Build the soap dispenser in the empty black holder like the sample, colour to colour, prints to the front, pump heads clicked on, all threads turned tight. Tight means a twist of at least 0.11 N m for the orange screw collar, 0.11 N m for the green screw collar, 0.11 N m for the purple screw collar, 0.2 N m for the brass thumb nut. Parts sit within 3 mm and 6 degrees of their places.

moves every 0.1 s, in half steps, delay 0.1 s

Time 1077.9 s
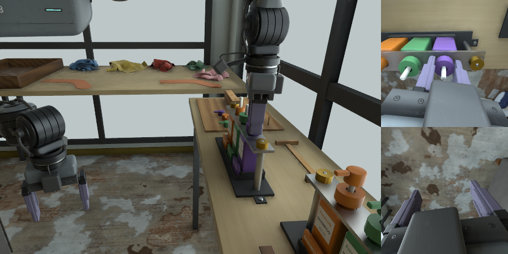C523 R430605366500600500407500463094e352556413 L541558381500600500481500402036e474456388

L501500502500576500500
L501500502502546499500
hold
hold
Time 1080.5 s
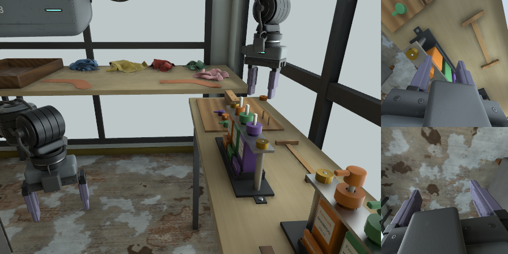C523 R430605366500600500407500463094e352556413 L554550422500600500584500446047e492443401

L524520580500404500500e554492549
L523518578499404498500e551492553
L524520580502402499500e550492555
L526520579502402499500
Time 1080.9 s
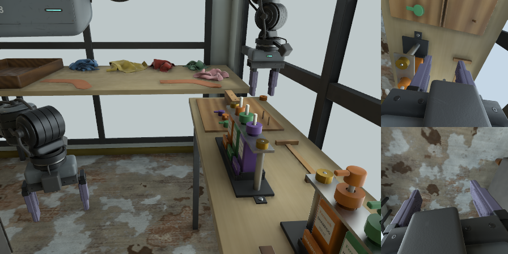C523 R430605366500600500407500463094e352556413 L559554439500600500599500517047e505441412

L526520579500404500500
L524518580500404500500
L524518580500404500500
L523520578501404497500e538496580
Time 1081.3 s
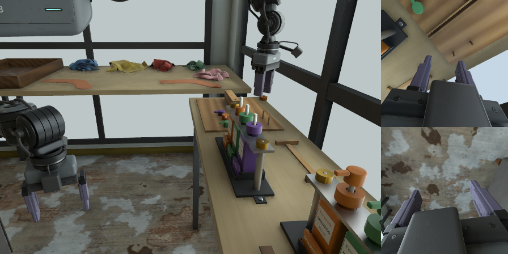C523 R430605366500600500407500463094e352556413 L565559457500600500560500580047e516440427

L524520580502404499500
L523520578500404500500
L524518580500404500500
L524518580502404499500
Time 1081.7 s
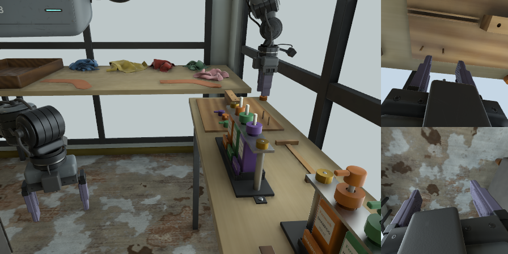C523 R430605366500600500407500463094e352556413 L571563475500600500490500599047e524440445

L524520580502402499500
L526520579499402498500
L524520580499404498500
L524520580500404500500
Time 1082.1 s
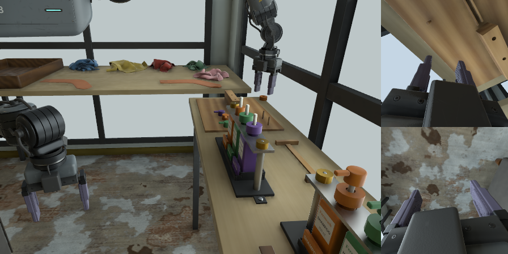C523 R430605366500600500407500463094e352556413 L577568492500600500425500566047e529444464

L526520579500404500500
L524520580502404499500
L524520580502404499500
L524520580500404500500e501552555
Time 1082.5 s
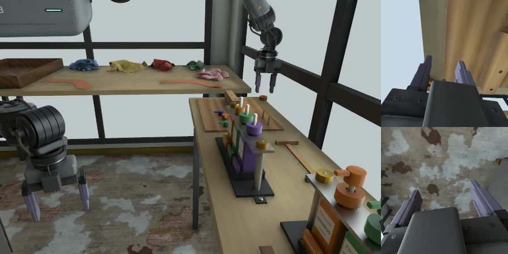C523 R430605366500600500407500463094e352556413 L582572510500600500400500497047e530450481

L524520580500402500500e502564544
L523518578502404499500e498568546
L524518575499408498500e494576550
L520516562499422498500
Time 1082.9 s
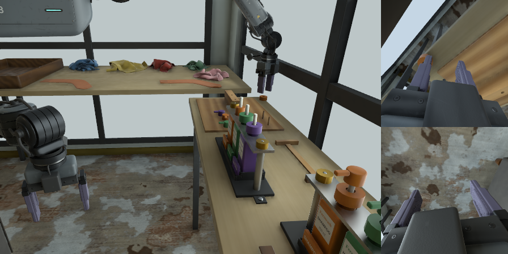C523 R430605366500600500407500463094e352556413 L588577528499600500428500430047e530464493

L512512546500444500500
L510506524500468500500
hold
hold
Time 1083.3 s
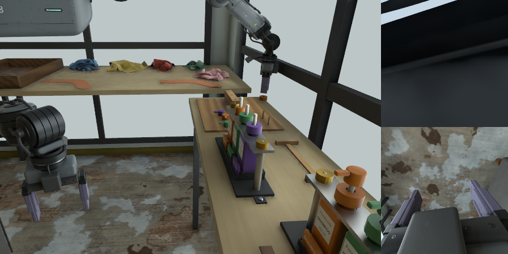C523 R430605366500600500407500463094e352556413 L591579538500600500465500406047e527478502

hold
hold
L498518501
L496536500
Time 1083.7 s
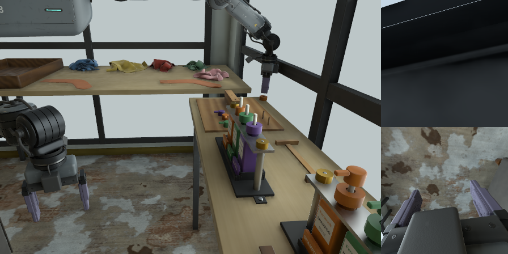C523 R430605366500600500407500463094e352556413 L591579538500600500466500406047e527479502

L496542500
L500538500e496516504
L500524500e498504501
Le500500500
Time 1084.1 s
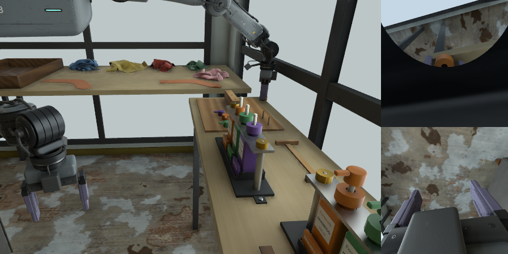C523 R430605366500600500407500463094e352556413 L591587538500600500466500406047e526484503

hold
hold
L500500500500498500481
hold
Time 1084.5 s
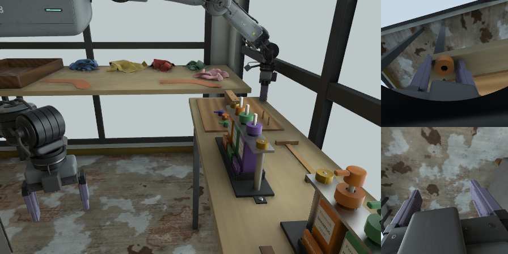C523 R430605366500600500407500463094e352556413 L591588538500600500466500406047e526484503

hold
hold
hold
hold
